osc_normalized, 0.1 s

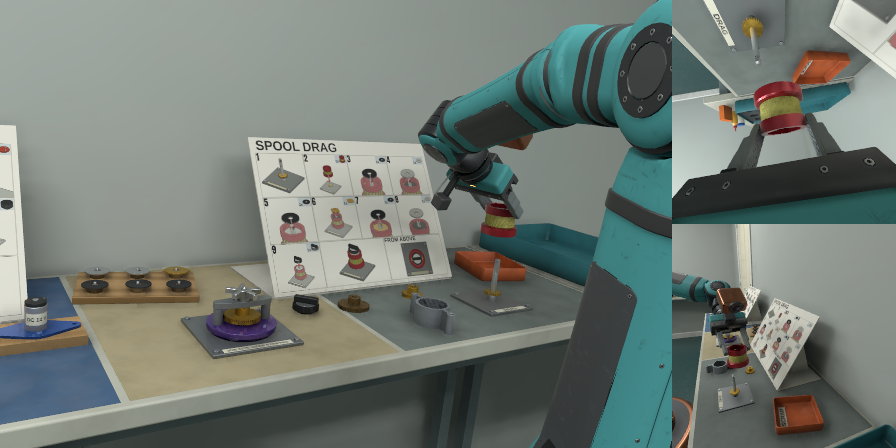R 551 -282 183, 23 -77 -60, 96 28 1, 57. Camera -346 477 376, 88 -42 -22, -41 -91 10

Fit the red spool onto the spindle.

[-0.011, 0.005, -0.042, 0.005, 0.005, -0.013, 0.14]
